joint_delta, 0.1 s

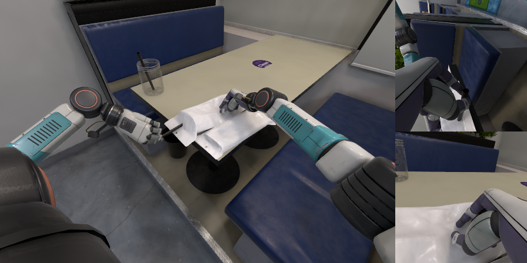R joints 72 -9 -77 43 89 -30 8, 620 286 253, -16 56 -82, 81 55 22, 0, tips 15 36 122, 16 59 122, 6 36 87, -9 31 78, -18 32 70. L joints -31 47 41 118 106 -73 -120, 351 380 255, 70 -11 -70, 16 99 0, 0, tips 15 -41 122, 16 -61 122, 7 -34 76, -8 -29 67, -17 -31 60. Torso joints 378. Camera 118 48 655, 58 42 -70, 59 -81 0

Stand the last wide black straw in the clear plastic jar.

R498499499498500501498502t496494501i500500501m500501500r500499500l501500501 L454458557525511466480500t500493498i501504499m501500500r500500498l501500501
